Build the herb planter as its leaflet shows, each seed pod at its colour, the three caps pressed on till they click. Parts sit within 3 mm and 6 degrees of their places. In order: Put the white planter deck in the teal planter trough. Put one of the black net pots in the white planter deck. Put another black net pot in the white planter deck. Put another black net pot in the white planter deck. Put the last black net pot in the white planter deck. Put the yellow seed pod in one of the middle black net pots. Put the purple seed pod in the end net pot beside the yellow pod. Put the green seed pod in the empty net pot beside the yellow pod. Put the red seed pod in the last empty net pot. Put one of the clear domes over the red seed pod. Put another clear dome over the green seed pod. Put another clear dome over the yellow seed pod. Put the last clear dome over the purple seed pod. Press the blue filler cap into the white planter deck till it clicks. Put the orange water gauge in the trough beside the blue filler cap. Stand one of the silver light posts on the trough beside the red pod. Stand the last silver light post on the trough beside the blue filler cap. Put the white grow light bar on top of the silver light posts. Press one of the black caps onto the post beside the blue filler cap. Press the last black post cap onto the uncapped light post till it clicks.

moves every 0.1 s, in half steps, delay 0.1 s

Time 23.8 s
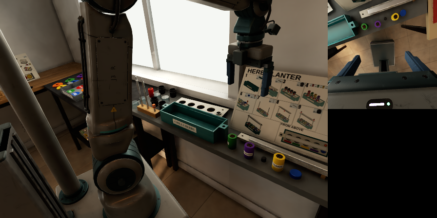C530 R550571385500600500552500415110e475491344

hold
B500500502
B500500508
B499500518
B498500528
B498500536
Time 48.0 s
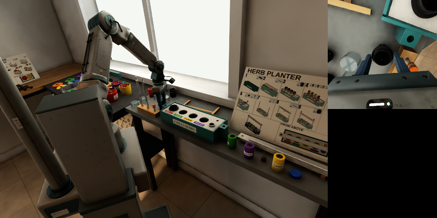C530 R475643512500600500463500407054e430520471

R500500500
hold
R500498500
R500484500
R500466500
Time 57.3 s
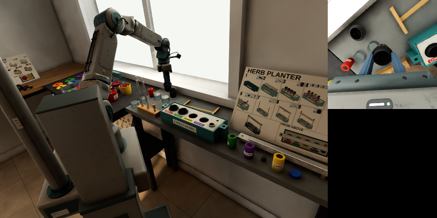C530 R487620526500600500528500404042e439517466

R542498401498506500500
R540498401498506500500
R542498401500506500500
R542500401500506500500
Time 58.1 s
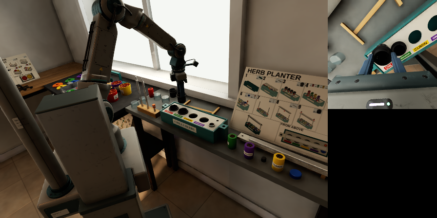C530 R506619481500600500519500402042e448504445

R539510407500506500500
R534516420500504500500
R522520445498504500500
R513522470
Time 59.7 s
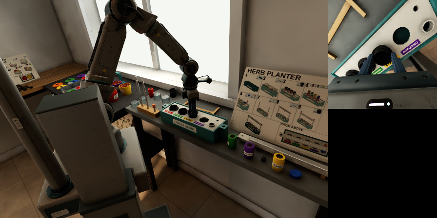C530 R514633460500600500514500401042e458508444

R500514498
hold
hold
hold
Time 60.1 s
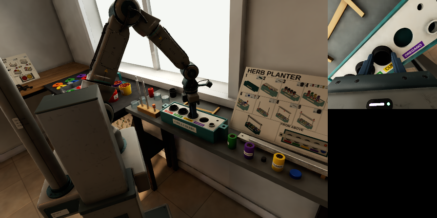C530 R514637460500600500514500401042e460510446

R500502500500500502512
hold
R500500500500500500500
hold
R498490502
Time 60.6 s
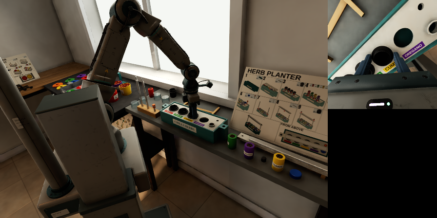C530 R514637460500600500514500401054e460510446

R499476506
R495468527500498500500
R484470562500494500500
R478480593500492500500
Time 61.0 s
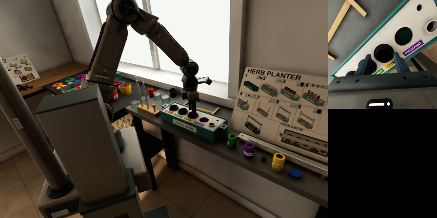C530 R513632464500600500515500401054e456508446

R473488605500492500500
R473494609500492500500
R473498609500490500500
R474500611500490500500
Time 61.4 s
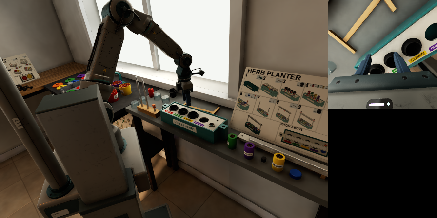C530 R508630486500600500521500402054e451512455

R473502609500492500500
R471502610502492500500
R472504612502492500500
R473504609502492500500
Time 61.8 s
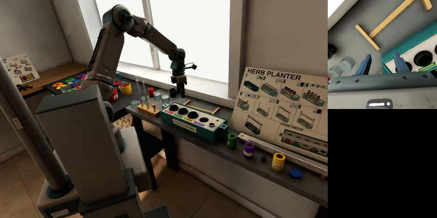C530 R503630507500600500527500404054e449517463

R475504609500492500500
R473506609500490500497
R473510609500490500500
R473516605502490500500
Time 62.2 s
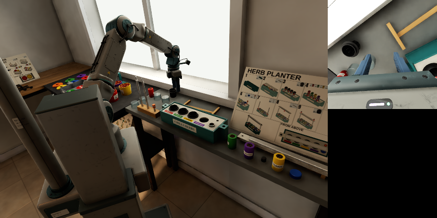C530 R497631530500600499533499405054e447528473

R476522597502492500500
R482526576502494500500
R489530545502496500500
R496524519
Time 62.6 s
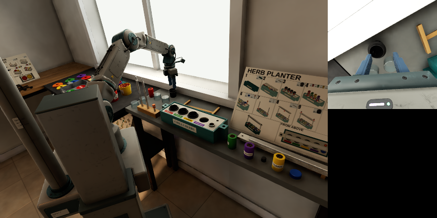C530 R492635551500600500538500408051e447543483

hold
hold
hold
R500500500
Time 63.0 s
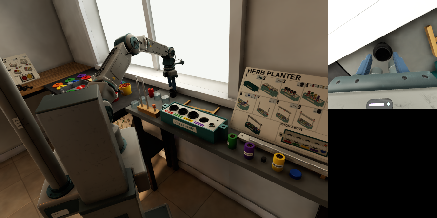C530 R492638553500600500539500408051e447547484

R500502500
R500512500
R500522500
R500524500
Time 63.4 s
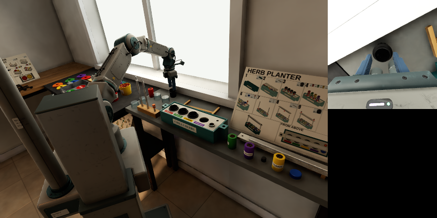C530 R492640553500600500539500408051e447547484

R500520500
hold
hold
R500500500500500500482
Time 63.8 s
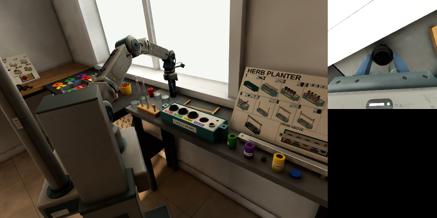C530 R492643553500600500539500408051e448549485

hold
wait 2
R500498498
R499486492
R496468484
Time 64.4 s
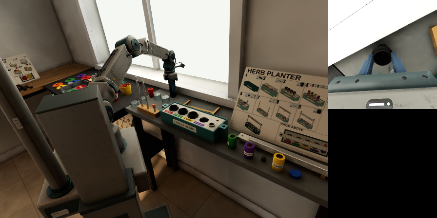C530 R492643553500600500539500408042e448549485

R496450464500504500500e480444480
R500438442498506500500
R504436423498506500500
R511440412500506500500
